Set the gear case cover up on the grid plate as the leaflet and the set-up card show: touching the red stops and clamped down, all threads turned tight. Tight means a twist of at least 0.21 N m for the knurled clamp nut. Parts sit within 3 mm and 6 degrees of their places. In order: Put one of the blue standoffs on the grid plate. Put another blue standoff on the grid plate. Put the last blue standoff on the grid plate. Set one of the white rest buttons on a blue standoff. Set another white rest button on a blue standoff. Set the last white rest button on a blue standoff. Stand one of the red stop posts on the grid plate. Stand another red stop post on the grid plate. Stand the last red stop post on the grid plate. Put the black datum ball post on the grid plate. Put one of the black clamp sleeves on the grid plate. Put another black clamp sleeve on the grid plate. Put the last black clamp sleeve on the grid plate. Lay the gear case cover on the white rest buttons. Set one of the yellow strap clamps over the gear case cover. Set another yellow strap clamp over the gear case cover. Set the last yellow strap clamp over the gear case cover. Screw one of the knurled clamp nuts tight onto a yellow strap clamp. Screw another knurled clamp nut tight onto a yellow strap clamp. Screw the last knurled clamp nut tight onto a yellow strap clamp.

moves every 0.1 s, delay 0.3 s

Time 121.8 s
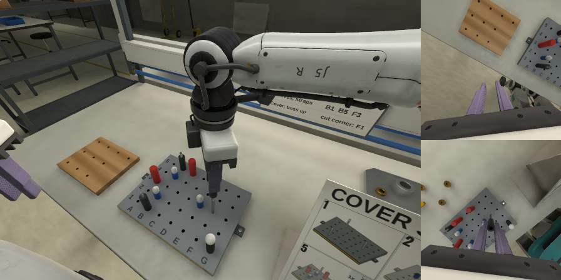C542 R499590311500600500516499401019e565518277 L400589305500600500599500512026e362534240

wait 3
R500501500
R500502501
R500503501
R500504500
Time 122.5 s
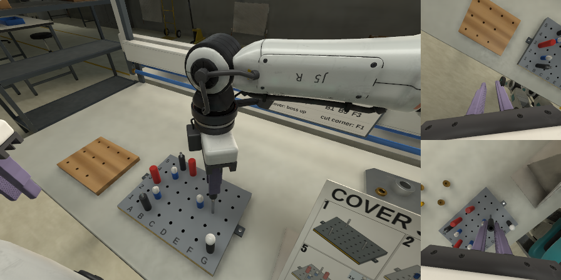C542 R499591311500600500516500401019e566518277 L400589305500600500599500512026e362534240

R500504500
R500504500
R500504500
R500503500
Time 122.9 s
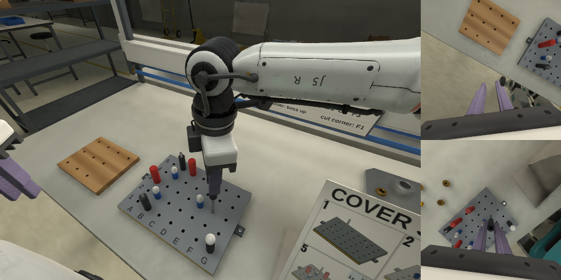C542 R499592311500600500516500401019e565519278 L400589305500600500599500512026e362534240

R500502500
hold
hold
hold
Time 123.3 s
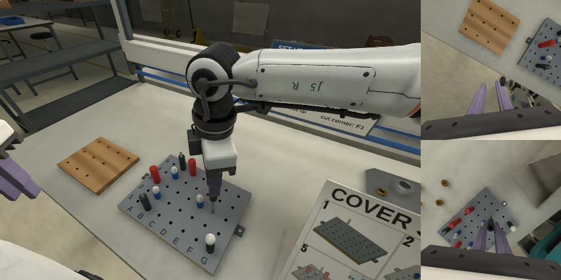C542 R499594311500600500516500401019e566519278 L400589305500600500599500512026e362534240

R500509500
R500519500
R500525500
R500526500e500510502
